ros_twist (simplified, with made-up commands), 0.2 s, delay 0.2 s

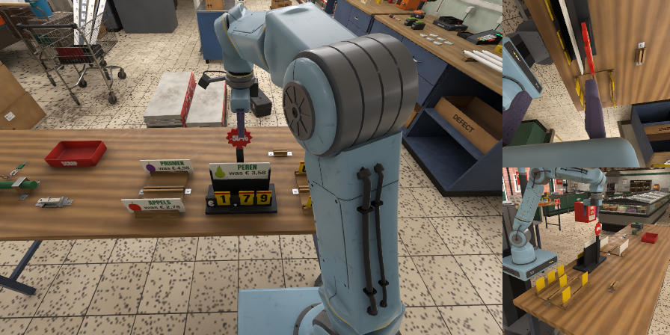R 523 197 1193, 0 0 -100, 100 0 0, 72. Camera 20 183 1520, 69 -2 -73, -2 -100 0

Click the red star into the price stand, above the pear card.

twist: {linear: {x: -0.018, y: -0.013, z: 0.007}, angular: {x: 0.00, y: 0.00, z: 0.00}}
gripper: {position: 0.072}
